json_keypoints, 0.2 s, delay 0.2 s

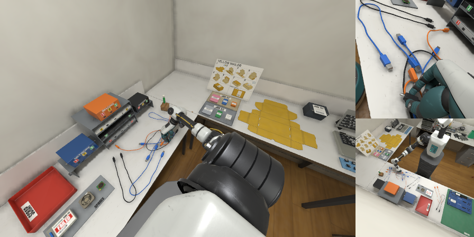R 380 -360 25, -22 15 -96, 57 82 0, 0, tips 15 35 124, 16 57 126, 7 43 72, -10 40 64, -21 39 58. Base. Head -50 48. Camera 42 -66 748, 43 -51 -75, -77 -64 0
{"arm": {"points": [405.5, -377.5, 140.4, 373.9, -367.8, 24.6, 385.3, -351.4, 24.6], "thumb": [14.8, 35.2, 124.3], "index": [16.3, 57.0, 125.6], "middle": [6.7, 43.3, 72.1], "ring": [-9.9, 40.2, 63.6], "little": [-20.9, 39.2, 58.0]}, "base": [0.0, 0.0, 0.000], "head": [-0.871, 0.838]}

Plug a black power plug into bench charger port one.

{"arm": {"points": [405.4, -377.7, 145.0, 373.7, -368.0, 29.2, 385.1, -351.5, 29.2], "thumb": [17.1, 50.1, 119.3], "index": [18.3, 43.6, 120.3], "middle": [6.7, 43.4, 67.4], "ring": [-9.8, 40.1, 59.0], "little": [-19.9, 39.3, 54.6]}, "base": [0.0, 0.1, 0.000], "head": [-0.868, 0.839]}
